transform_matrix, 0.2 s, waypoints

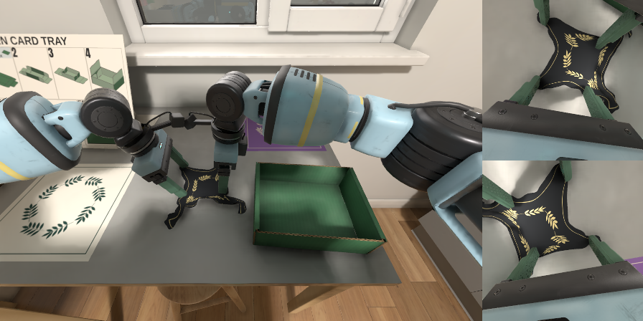R 548 43 794, 0 13 -99, 100 1 0, 97. L 530 149 796, 6 -38 -92, -99 -16 0, 85. Base. Head 0 46. Camera 238 -1 1154, 70 0 -71, 0 -100 0
right matrix: -0.007 1.000 -0.002 0.548 0.992 0.008 0.125 0.043 0.125 -0.001 -0.992 0.794; gripper: 0.097
left matrix: 0.146 -0.987 0.061 0.530 -0.911 -0.158 -0.380 0.149 0.385 0.000 -0.923 0.796; gripper: 0.085
base: 0.000 0.000 0.000
head: -0.001 0.799

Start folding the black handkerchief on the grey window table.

right matrix: -0.005 1.000 -0.010 0.550 0.993 0.006 0.121 0.042 0.122 -0.010 -0.993 0.783; gripper: 0.098
left matrix: 0.141 -0.989 0.040 0.532 -0.924 -0.146 -0.353 0.161 0.355 0.012 -0.935 0.785; gripper: 0.088
